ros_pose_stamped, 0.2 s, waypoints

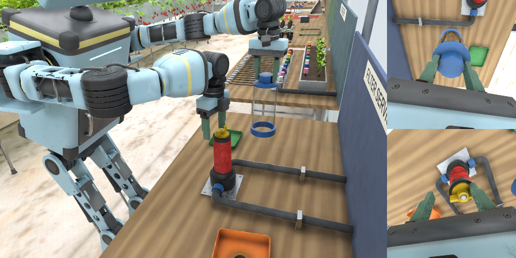R 524 -37 229, 0 -1 -100, 30 95 -1, 72. L 649 142 351, -1 0 -100, -98 19 1, 48. Base. Camera 764 -761 648, -35 81 -47, 93 36 -7
right_pose: {position: {x: 0.5239, y: -0.0373, z: 0.2294}, orientation: {x: -0.152, y: -0.988, z: 0.003, w: 0.002}}
right_gripper: {position: 0.0716}
left_pose: {position: {x: 0.6494, y: 0.1424, z: 0.3514}, orientation: {x: 0.637, y: -0.770, z: -0.003, w: 0.003}}
left_gripper: {position: 0.0482}
base: {forward: 0.0000, left: 0.0000, turn_left: 0.000}

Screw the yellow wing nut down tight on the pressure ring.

right_pose: {position: {x: 0.5404, y: -0.0245, z: 0.2294}, orientation: {x: -0.186, y: -0.983, z: 0.003, w: 0.002}}
right_gripper: {position: 0.0721}
left_pose: {position: {x: 0.6496, y: 0.1434, z: 0.3530}, orientation: {x: 0.637, y: -0.771, z: -0.003, w: 0.003}}
left_gripper: {position: 0.0360}
base: {forward: 0.0004, left: 0.0004, turn_left: 0.000}
